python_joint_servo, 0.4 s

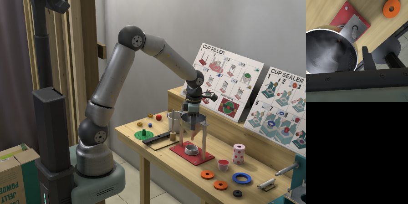R joints 1 22 -6 110 3 48 33, 508 -50 175, 0 0 -100, -67 -74 0, 22. Torso joints 503. Camera -679 -1346 1075, 55 73 -41, 80 -60 0
arm.servo_j([0.015, 0.387, -0.113, 1.922, 0.060, 0.834, 0.578])
arm.gripper.move(0.022)
torso.move(0.503)

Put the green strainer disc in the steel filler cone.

arm.servo_j([0.007, 0.336, -0.117, 1.892, 0.051, 0.914, 0.590])
